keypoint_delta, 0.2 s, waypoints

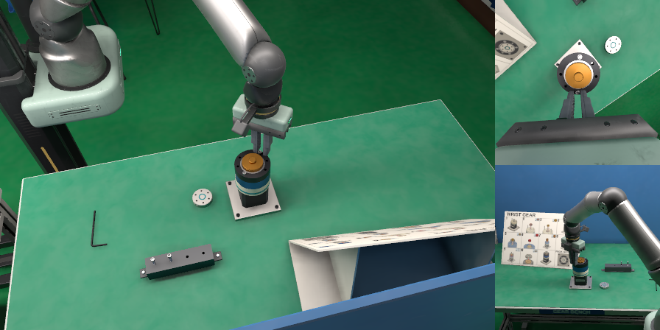R 21 681 572, 0 100 0, -92 0 39, 12. Camera 827, -1 79 61, 100 2 0

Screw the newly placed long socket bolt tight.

R496500500503500515498500488
